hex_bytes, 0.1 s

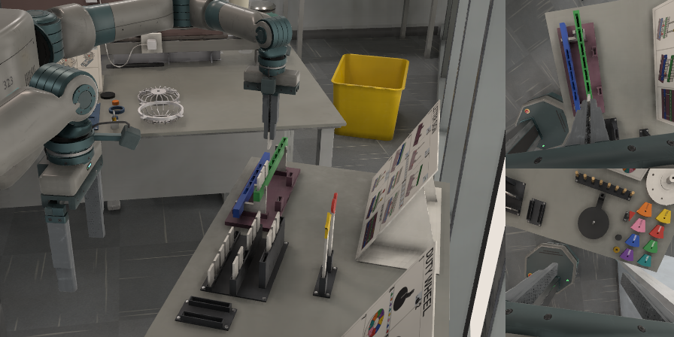R -245 588 842, 0 100 0, -9 0 -100, 128. L 56 706 1550, 0 100 0, 97 0 -25, 4. Base. Camera 921, 1 46 89, 100 -2 0

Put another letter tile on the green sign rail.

8027FC7FF80080080000080A7FE897800800800FFF800800800
